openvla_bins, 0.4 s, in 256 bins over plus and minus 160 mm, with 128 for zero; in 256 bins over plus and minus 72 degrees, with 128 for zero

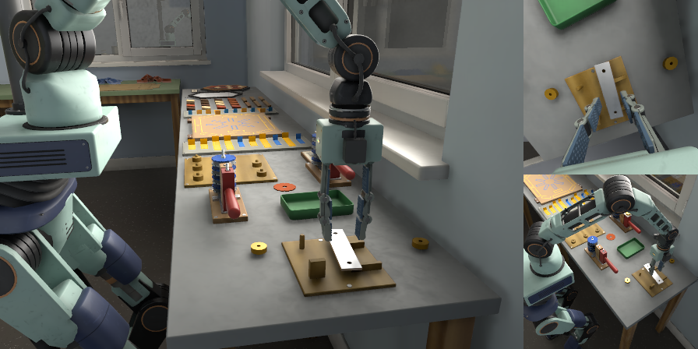R 141 89 737, 2 95 32, 100 -3 4, 45. Base. Camera 384, -1 -95 -33

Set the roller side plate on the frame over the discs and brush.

128 144 134 128 128 128 83 128 128 128
